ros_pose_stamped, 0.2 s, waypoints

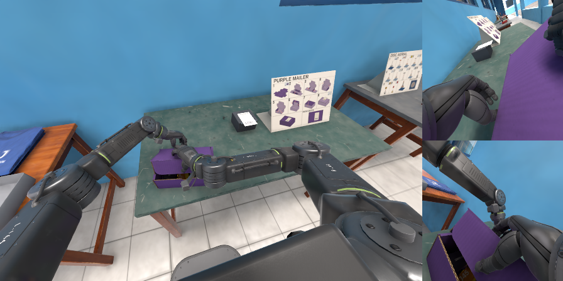R 457 14 919, 34 36 -87, 85 27 45, 61, tips 15 2 105, 18 75 106, 3 77 105, -11 74 102, -23 75 92. L 593 -3 839, -23 -15 -96, -43 90 -3, 17, tips 11 -25 104, 18 -55 105, 3 -54 105, -11 -55 102, -23 -56 92. Base. Camera 130 -22 1374, 65 -19 -74, -27 -96 0
right_pose: {position: {x: 0.4573, y: 0.0137, z: 0.9189}, orientation: {x: 0.549, y: 0.795, z: 0.254, w: 0.040}}
right_gripper: {position: 0.0612}
right_thumb: {thumb_x: 0.0150, thumb_y: 0.0024, thumb_z: 0.1053}
right_index: {index_x: 0.0177, index_y: 0.0753, index_z: 0.1058}
right_middle: {middle_x: 0.0034, middle_y: 0.0773, middle_z: 0.1052}
right_ring: {ring_x: -0.0108, ring_y: 0.0742, ring_z: 0.1025}
right_little: {little_x: -0.0233, little_y: 0.0755, little_z: 0.0916}
left_pose: {position: {x: 0.5935, y: -0.0030, z: 0.8386}, orientation: {x: 0.218, y: -0.966, z: 0.048, w: 0.132}}
left_gripper: {position: 0.0168}
left_thumb: {thumb_x: 0.0112, thumb_y: -0.0252, thumb_z: 0.1042}
left_index: {index_x: 0.0180, index_y: -0.0548, index_z: 0.1054}
left_middle: {middle_x: 0.0032, middle_y: -0.0544, middle_z: 0.1054}
left_ring: {ring_x: -0.0108, ring_y: -0.0550, ring_z: 0.1022}
left_little: {little_x: -0.0228, little_y: -0.0565, little_z: 0.0918}
base: {forward: 0.0000, left: 0.0000, turn_left: 0.000}

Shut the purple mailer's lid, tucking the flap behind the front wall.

right_pose: {position: {x: 0.4550, y: 0.0115, z: 0.9019}, orientation: {x: 0.546, y: 0.785, z: 0.281, w: 0.086}}
right_gripper: {position: 0.0559}
right_thumb: {thumb_x: 0.0124, thumb_y: 0.0065, thumb_z: 0.1054}
right_index: {index_x: 0.0177, index_y: 0.0733, index_z: 0.1058}
right_middle: {middle_x: 0.0034, middle_y: 0.0753, middle_z: 0.1052}
right_ring: {ring_x: -0.0108, ring_y: 0.0722, ring_z: 0.1024}
right_little: {little_x: -0.0233, little_y: 0.0745, little_z: 0.0916}
left_pose: {position: {x: 0.5932, y: -0.0029, z: 0.8379}, orientation: {x: 0.219, y: -0.966, z: 0.048, w: 0.131}}
left_gripper: {position: 0.0185}
left_thumb: {thumb_x: 0.0142, thumb_y: -0.0231, thumb_z: 0.1043}
left_index: {index_x: 0.0179, index_y: -0.0549, index_z: 0.1056}
left_middle: {middle_x: 0.0037, middle_y: -0.0552, middle_z: 0.1046}
left_ring: {ring_x: -0.0104, ring_y: -0.0552, ring_z: 0.1017}
base: {forward: 0.0001, left: 0.0000, turn_left: 0.000}
